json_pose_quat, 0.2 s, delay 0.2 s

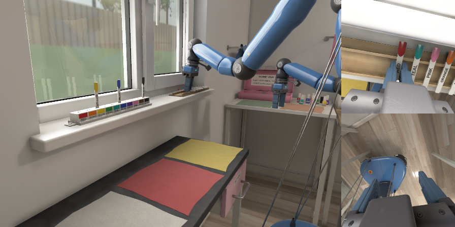R 333 -248 905, 1 5 -100, 6 -100 -5, 87. L 642 168 1002, 16 5 -99, 29 -96 0, 12. Base. Camera -218 1093 1163, 71 -66 -23, -68 -73 0
{"right": {"position": [0.333, -0.248, 0.905], "rotation": [0.025, -0.999, -0.030, -0.004], "gripper": 0.087}, "left": {"position": [0.642, 0.168, 1.002], "rotation": [0.011, -0.985, -0.148, -0.083], "gripper": 0.012}, "base": [0.000, 0.000, 0.000]}

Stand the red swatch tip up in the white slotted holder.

{"left": {"position": [0.641, 0.168, 1.010], "rotation": [0.013, -0.985, -0.148, -0.093], "gripper": 0.009}}
